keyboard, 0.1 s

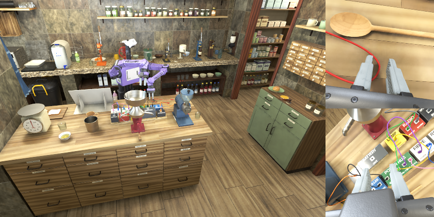R -189 777 1698, -6 87 -49, -95 10 30, 38. L -124 1091 1977, 7 88 -47, -99 0 -14, 27. Base. Camera 1128, 1 53 85, 100 -1 0

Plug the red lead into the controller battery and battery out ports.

R> d8 f4 w10 i1 e4 l3 L> d12 r3 s4 q5 l2
